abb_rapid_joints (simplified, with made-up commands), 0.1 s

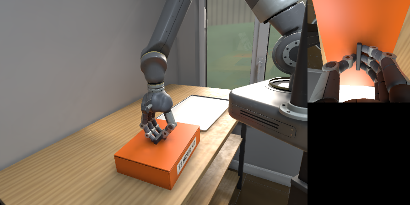R joints -31 29 23 126 -33 33 29, 323 331 101, 0 0 -100, 81 58 0, 8, tips 0 -17 176, 30 15 178, 0 15 178, -30 15 178. Torso joints 860. Base. Camera -290 608 484, 86 -37 -35, -42 -90 -9
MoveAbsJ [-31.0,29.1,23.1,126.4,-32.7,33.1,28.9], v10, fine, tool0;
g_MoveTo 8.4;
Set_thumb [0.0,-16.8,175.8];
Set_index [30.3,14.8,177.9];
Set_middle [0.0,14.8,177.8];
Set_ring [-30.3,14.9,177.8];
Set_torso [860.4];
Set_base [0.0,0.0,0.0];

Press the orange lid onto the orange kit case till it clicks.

MoveAbsJ [-31.1,29.2,23.0,126.4,-32.8,32.8,29.1], v20, fine, tool0;
g_MoveTo 0.0;
Set_thumb [0.0,3.3,166.4];
Set_index [30.3,3.9,173.9];
Set_middle [0.0,4.0,173.8];
Set_ring [-30.3,4.1,173.8];
